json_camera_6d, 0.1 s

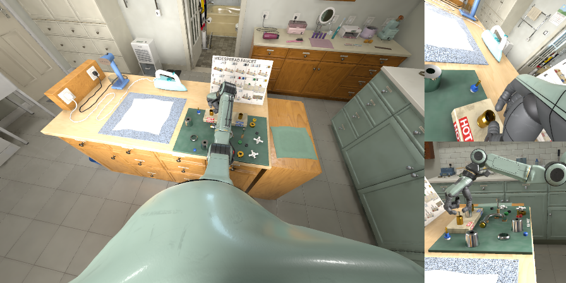R 4 -215 956, 0 55 83, -46 -74 49, 12, tips 22 35 129, 23 78 131, 8 53 88, -14 48 79. Camera 762, 0 -56 -83
{"arm": {"position": [0.004, -0.215, 0.956], "rotation": [-0.889, 0.382, -0.252, -0.458, -0.741, 0.492], "gripper": 0.012, "thumb": [0.022, 0.035, 0.129], "index": [0.023, 0.078, 0.131], "middle": [0.008, 0.053, 0.088], "ring": [-0.014, 0.048, 0.079]}}

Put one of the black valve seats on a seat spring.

{"arm": {"position": [0.036, -0.210, 0.938], "rotation": [-0.870, 0.411, -0.271, -0.492, -0.725, 0.482], "gripper": 0.013, "thumb": [0.022, 0.034, 0.129], "index": [0.023, 0.079, 0.131], "middle": [0.008, 0.052, 0.089], "ring": [-0.014, 0.048, 0.079]}}
